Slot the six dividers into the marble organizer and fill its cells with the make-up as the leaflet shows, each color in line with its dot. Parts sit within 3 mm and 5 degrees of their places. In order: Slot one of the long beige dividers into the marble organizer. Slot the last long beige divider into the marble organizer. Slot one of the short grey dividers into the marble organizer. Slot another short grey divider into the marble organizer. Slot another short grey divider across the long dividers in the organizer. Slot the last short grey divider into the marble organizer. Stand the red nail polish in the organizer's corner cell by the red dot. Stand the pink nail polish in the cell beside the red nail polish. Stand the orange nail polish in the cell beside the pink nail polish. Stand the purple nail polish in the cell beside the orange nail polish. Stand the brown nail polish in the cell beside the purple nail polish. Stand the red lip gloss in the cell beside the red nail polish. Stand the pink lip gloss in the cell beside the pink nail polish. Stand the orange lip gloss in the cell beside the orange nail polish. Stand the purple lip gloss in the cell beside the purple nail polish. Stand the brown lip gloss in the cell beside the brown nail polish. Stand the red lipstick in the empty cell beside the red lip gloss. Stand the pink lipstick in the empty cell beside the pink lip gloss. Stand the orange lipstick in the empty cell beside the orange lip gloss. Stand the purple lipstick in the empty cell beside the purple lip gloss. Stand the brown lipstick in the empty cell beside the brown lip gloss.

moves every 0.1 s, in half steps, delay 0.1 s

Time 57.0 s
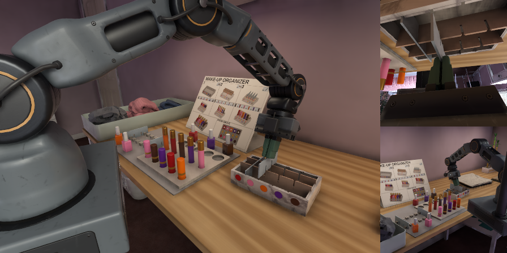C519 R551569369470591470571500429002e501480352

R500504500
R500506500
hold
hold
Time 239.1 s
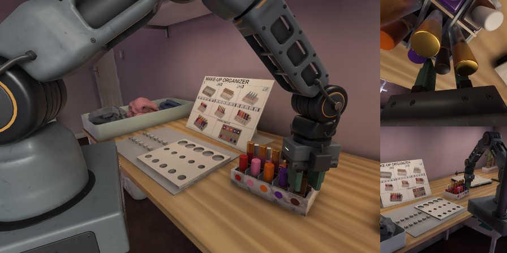C519 R563574344500600500600500500033e501467332

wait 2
R500490500
R500480500
R500464500
R500450500
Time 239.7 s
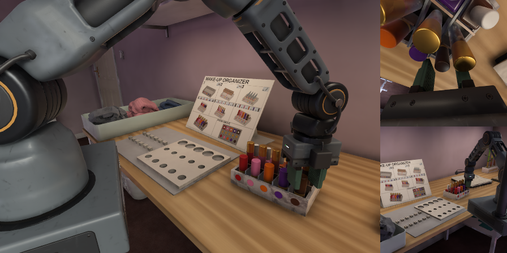C519 R563572344500600500600500500038e500466332

R498432499497500500500
R494418498492500501500
R482410491484500500500
R470410483479500501500
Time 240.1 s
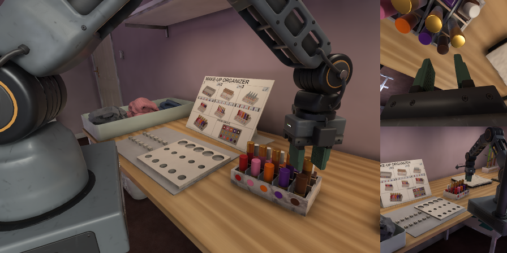C519 R563561344500600498600500500038e494459332

R462424480479500501500
R459442480482500501500
R465460482487500500500
R474472487492500501500
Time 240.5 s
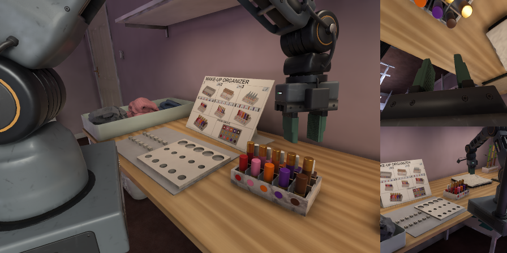C519 R555542340501599483600499500038e484449331

R485484493
R494492498497500500500
hold
hold
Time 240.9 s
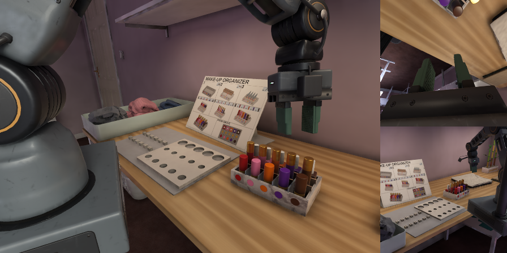C519 R552538339501598479600499500038e480446331

hold
hold
hold
hold
